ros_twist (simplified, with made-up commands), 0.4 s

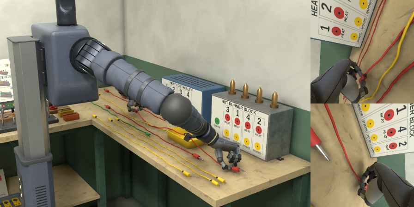R 526 -393 855, 6 -51 -86, 99 12 0, 0, tips 17 38 107, 19 52 109, 6 44 69, -10 41 61, -21 40 55. L 507 386 869, 3 52 -85, -100 7 0, 4, tips 18 -33 107, 18 -59 109, 6 -45 63, -10 -42 56, -22 -41 51. Base. Camera -402 -1475 1542, 46 84 -29, 87 -49 0

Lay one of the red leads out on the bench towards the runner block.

right_twist: {linear: {x: 0.000, y: 0.000, z: 0.000}, angular: {x: 0.00, y: 0.00, z: 0.00}}
right_gripper: {position: 0.000}
right_thumb: {thumb_x: 0.000, thumb_y: 0.000, thumb_z: 0.000}
right_index: {index_x: 0.000, index_y: 0.000, index_z: 0.000}
right_middle: {middle_x: 0.000, middle_y: 0.000, middle_z: 0.000}
right_ring: {ring_x: 0.000, ring_y: 0.000, ring_z: 0.000}
right_little: {little_x: 0.000, little_y: 0.000, little_z: 0.000}
left_twist: {linear: {x: 0.029, y: -0.001, z: -0.037}, angular: {x: 0.00, y: -0.01, z: -0.16}}
left_gripper: {position: 0.000}
left_thumb: {thumb_x: 0.000, thumb_y: 0.000, thumb_z: 0.000}
left_index: {index_x: 0.000, index_y: 0.000, index_z: 0.000}
left_middle: {middle_x: 0.000, middle_y: 0.000, middle_z: 0.000}
left_ring: {ring_x: 0.000, ring_y: 0.000, ring_z: 0.000}
left_little: {little_x: 0.000, little_y: 0.000, little_z: 0.000}
cmd_vel: {linear: {x: 0.000, y: 0.000}, angular: {z: 0.000}}
